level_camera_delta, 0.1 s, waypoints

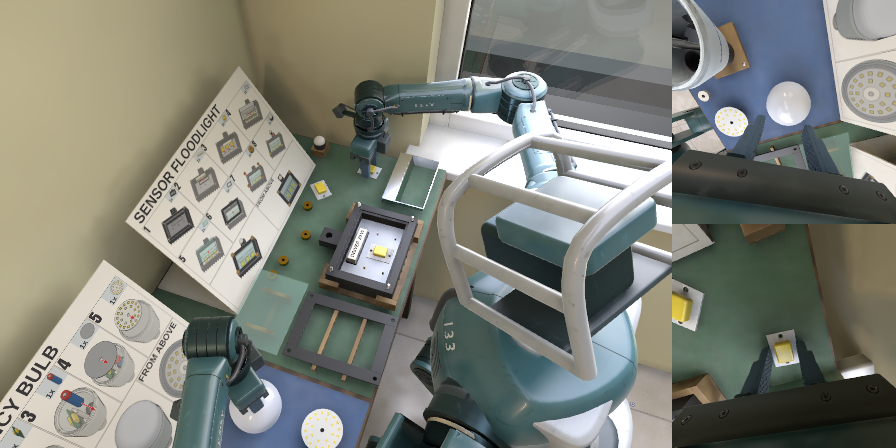R 31 925 809, 0 100 0, 44 0 90, 33. L -189 820 249, 0 100 0, -62 0 78, 50. Base. Camera 1721, -4 82 57, 100 5 0

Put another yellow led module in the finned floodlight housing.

R500500500500498500485 L500500500500501500500 B500500500
